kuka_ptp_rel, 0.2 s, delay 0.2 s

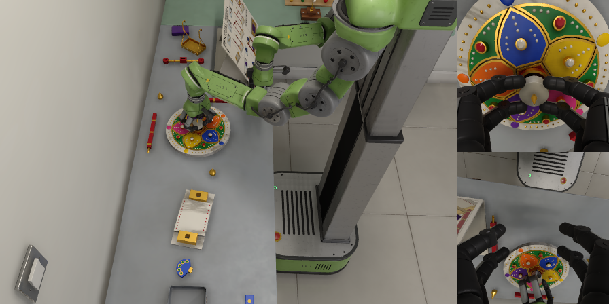R joints -31 -49 43 111 133 129 65, 261 -94 151, 4 1 -100, -16 99 1, 70, tips 19 -43 145, 18 43 145, -18 43 145, -18 -43 145. L joints -32 14 17 55 32 -101 -80, 479 -53 41, 3 -3 -100, 81 59 0, 20, tips 18 19 130, 18 -16 130, -18 -14 130, -18 17 131. Torso joints 831. Base. Camera 331 933 1269, 2 -58 -82, -100 -4 0

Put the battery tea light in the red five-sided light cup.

R: PTP_REL {A1 -0.08, A2 -0.02, A3 0.00, A4 0.04, A5 -0.02, A6 0.01, A7 0.07}
R: GRIP(70.1)
L: PTP_REL {A1 -0.01, A2 0.48, A3 -0.61, A4 -0.63, A5 -0.47, A6 1.05, A7 -0.47}
L: GRIP(4.2)
